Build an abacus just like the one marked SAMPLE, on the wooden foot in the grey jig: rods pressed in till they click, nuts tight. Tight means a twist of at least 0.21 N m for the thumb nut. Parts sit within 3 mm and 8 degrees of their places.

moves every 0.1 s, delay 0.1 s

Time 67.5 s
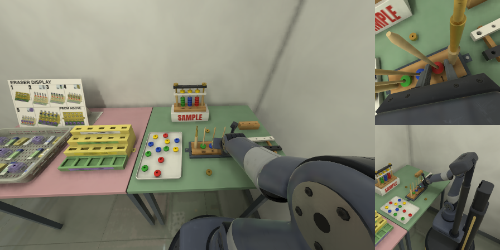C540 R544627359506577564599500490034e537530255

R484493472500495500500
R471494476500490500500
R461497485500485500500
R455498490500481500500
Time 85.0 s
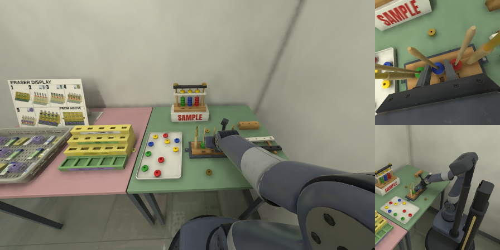C540 R533623360498576565600500503034e538530252

R494494477
R485493473500501500500
R472496479
R460499488500502500503
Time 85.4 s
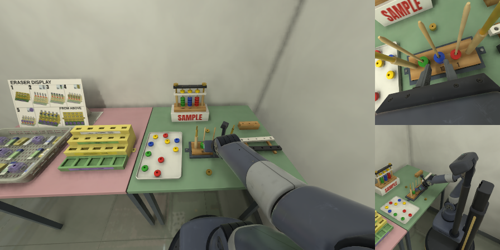C540 R531621352498576565600500503034e540531242

R451501493500503500500
R447502494499503501500
R446502495499503501500
R446502494500503500500
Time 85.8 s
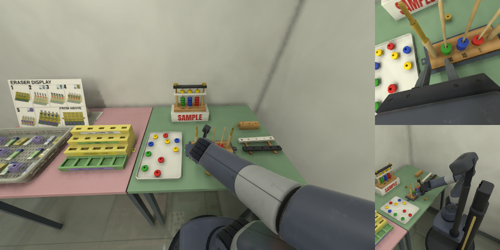C540 R510621346501576565600500499037e546531247

R446502494500503500500
R446502494499503501500
R447502494499503501500
R450502495500503501500
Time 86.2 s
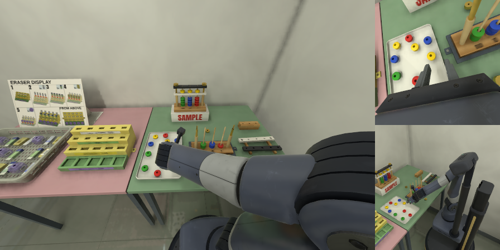C540 R486621344504576565600500494037e538529261

R463502496500502501500
R476501497
R488500499
R497500500500500500500
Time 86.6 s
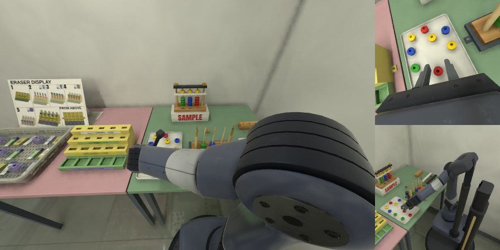C540 R469622342506576565600500490037e526530267

hold
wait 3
R501499500
hold
R501499500
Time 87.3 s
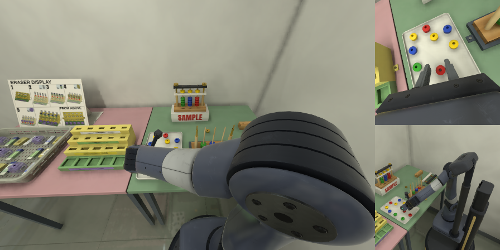C540 R468622342506576565600500490037e525530268

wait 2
R501505499
R501512499
R501518499
R501520499
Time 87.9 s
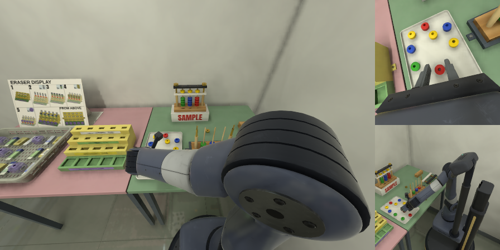C540 R468625342506576565600500490037e524531268

R501516499
R500509500
R501504500
hold
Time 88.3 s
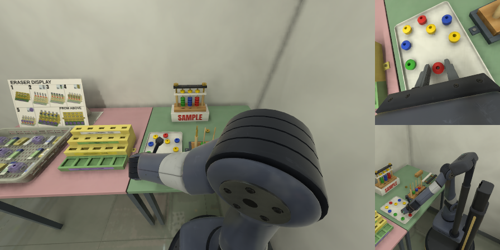C540 R468631342506576565600500490037e520532271

R501500500
R500500500500500500488
hold
hold
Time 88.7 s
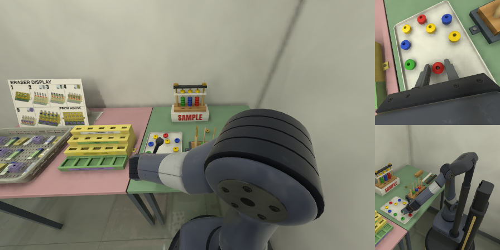C540 R468632342506576565600500490033e520532271

hold
hold
R501499500500500500496
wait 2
R501500500
R501499500
R501493500
R503486500
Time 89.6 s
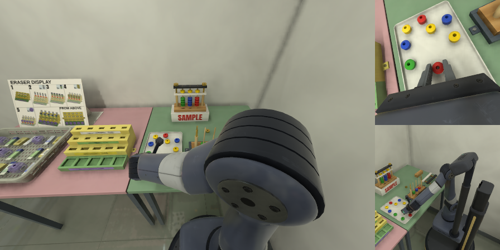C540 R468631342506576565600500490029e520532271

R511477501
R521472503
R533472504
R542474506
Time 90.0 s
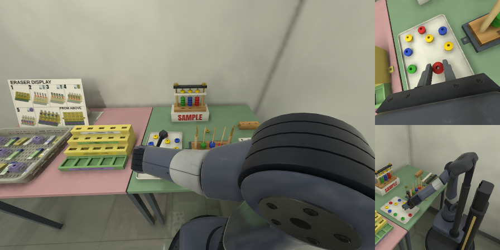C540 R475621342506576564600500490029e528530267

R546475507
R546475506500501500500
R546475506
R547475507
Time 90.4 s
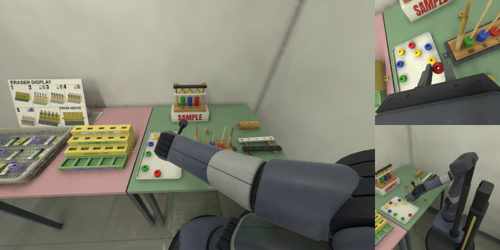C540 R494610345506576564600501490029e544530255

R546476507
R545476507
R546475507
R546476508
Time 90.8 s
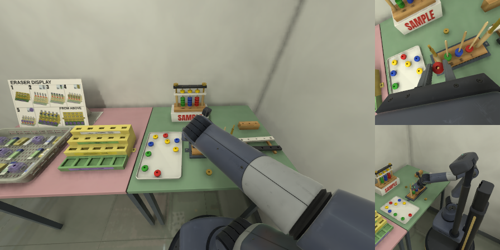C540 R514600348506576564600501490029e550532240

R546478511
R547481515
R544486519
R539492521
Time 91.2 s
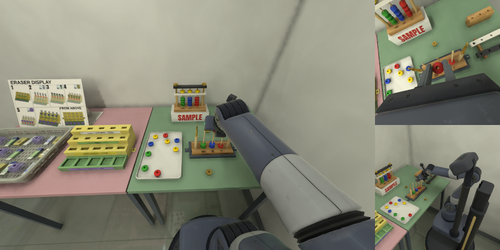C540 R534591353506576564600501490029e543534232

R529497519500501500500
R518499513
R508500506
hold
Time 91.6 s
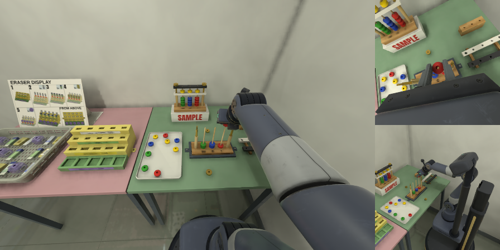C540 R544589360506576564599501489029e537532238

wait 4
R500500500
hold
R500500500
hold
hold
R500505501
R500510501
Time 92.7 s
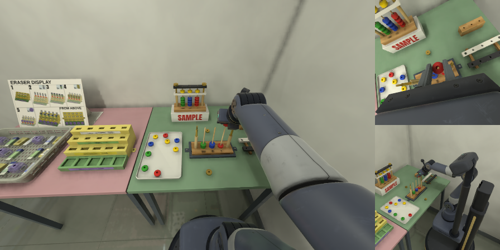C540 R544590360507576564599501489029e537532238

R500513500
R501515500
R501521500
R500528500
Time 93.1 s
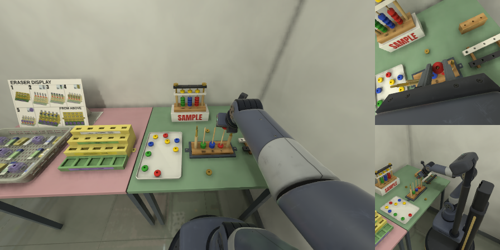C540 R544595360507576564599501489029e537532240

R500537500
R501544500
R501542500
R500535500
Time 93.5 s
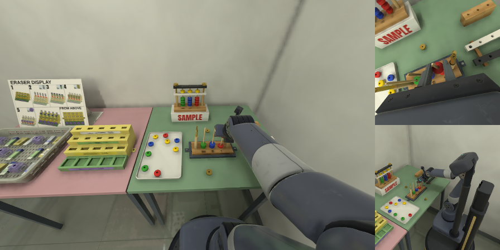C540 R544611360507576564599500489029e537531246

R501525500
R501516500500500500510
R501507500500500500506
hold
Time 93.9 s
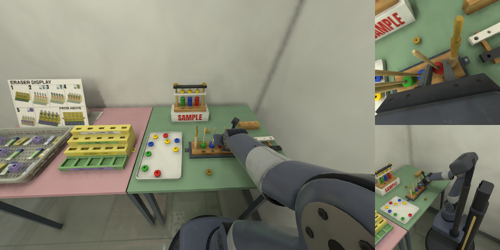C540 R544622360506576564599501489031e537530252

R500500500
hold
hold
hold
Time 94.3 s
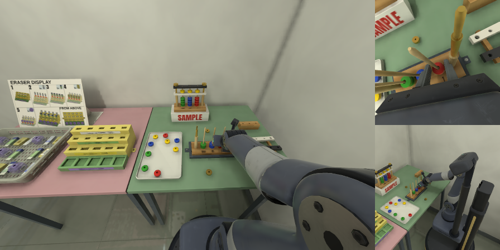C540 R544623360506576564599501489035e537530253

R500498493
R498496485
R492493476500498500500
R483493472500495500500
R469496476500490500500
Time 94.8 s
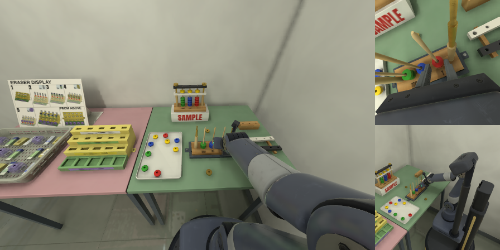C540 R543621354506576564600500490035e537531245

R458499484500484500500
R452500488500481500500
R449501489499481500500
R448501490499481500500
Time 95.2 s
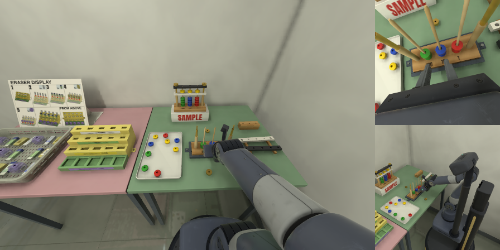C540 R526620346493576565599500511035e541533236

R448501490500481501500
R448501489500481501500
R448501489500480500500
R448501489500480500500
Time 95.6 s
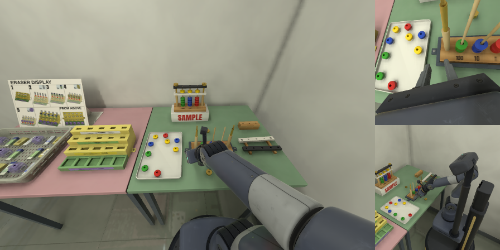C540 R504621341476576560593500537035e547532239

R448501489500481501503
R448501489499481501500
R447501489499480501500
R448500489500481501500
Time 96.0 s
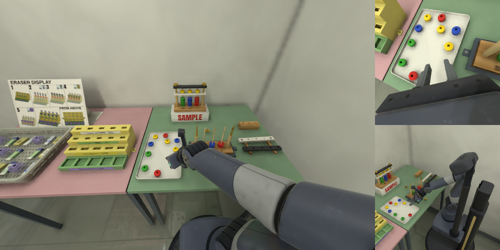C540 R482621337461577551579500562035e546531249

R448500489500481501500
R451500489500481500500
R456500490500483500500
R466500492500487501500
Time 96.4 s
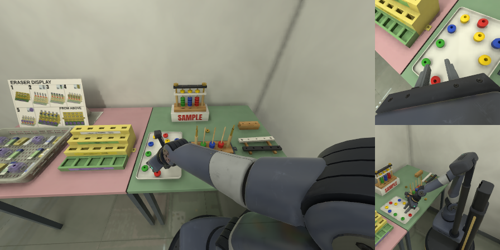C540 R461622332448577538559499581038e539529259

R478500495500492501500
R490500498500496501500
hold
hold
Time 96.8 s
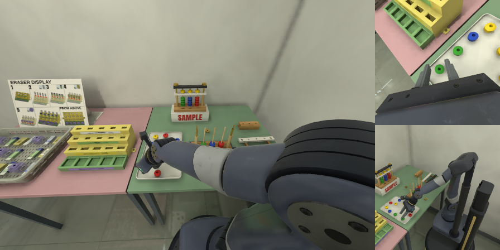C540 R450622329443576531547500588038e535529263

hold
R500505500
R501512500
R501518500
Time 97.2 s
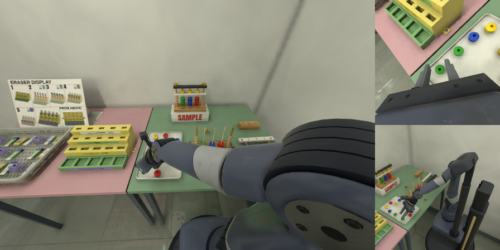C540 R450623330443576531547500588038e534529264

R501520500
R500516500
R500509500
R501504500
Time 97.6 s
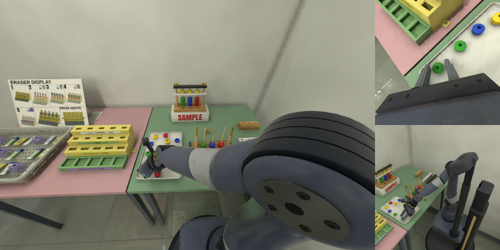C540 R450631330443576531547500588038e530530268

hold
hold
R501500500500500500487
hold
